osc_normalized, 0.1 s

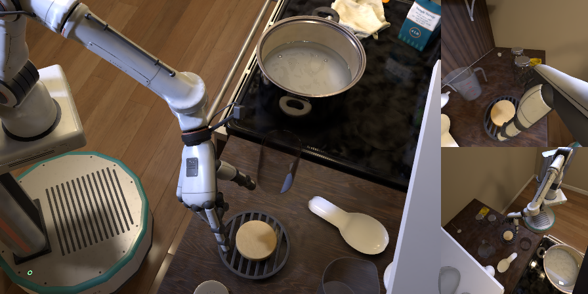R 459 -576 1056, 43 -42 -80, -70 -72 0, 99, tips 21 -15 175, 21 149 176, 9 62 105, -14 57 94, -31 56 84. Camera 245 -961 2039, 21 49 -85, 92 -39 1

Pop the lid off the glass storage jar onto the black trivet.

done
